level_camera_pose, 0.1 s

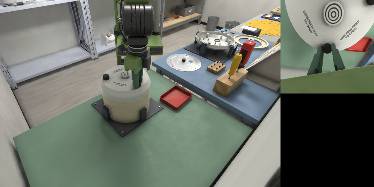R -9 405 522, 0 100 0, 43 0 90, 25. Base. Camera 585, 0 66 75, 100 0 0
R498601380500600500543500590025 B500500500

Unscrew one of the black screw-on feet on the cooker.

R498601380500600500509500600015
